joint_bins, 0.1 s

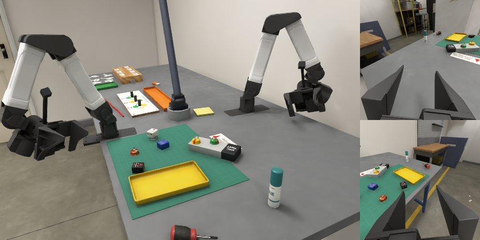R joints -65 21 129 79 19 26, 287 -392 124, 75 62 -22, 66 -71 23, 75. L joints -55 13 138 51 14 48, 312 357 107, 74 -64 -23, -67 -67 -31, 75. Camera 984 -286 421, -88 26 -39, 30 95 -6

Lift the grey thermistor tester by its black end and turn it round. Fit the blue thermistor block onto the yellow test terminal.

133 129 124 128 128 121 249 139 121 132 108 128 146 255
